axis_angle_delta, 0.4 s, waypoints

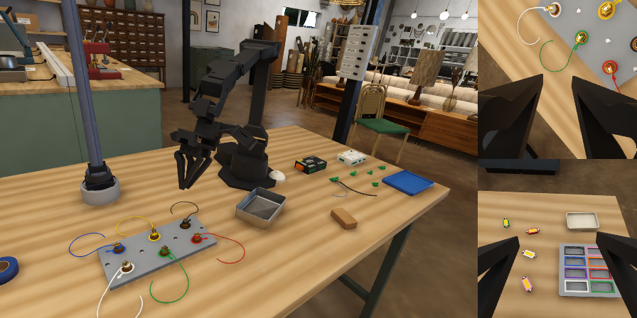R 283 -476 197, 82 9 -56, 16 -98 8, 66. L 309 145 181, 25 -37 -90, -64 63 -44, 25. Camera 754 -23 470, -76 49 -43, 50 86 8

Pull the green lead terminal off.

right position: 0.0 0.0 0.0; rotation: -0.50 0.81 -0.29 0.1
left position: 0.3 -4.7 -8.3; rotation: 0.41 -0.27 -0.87 26.7
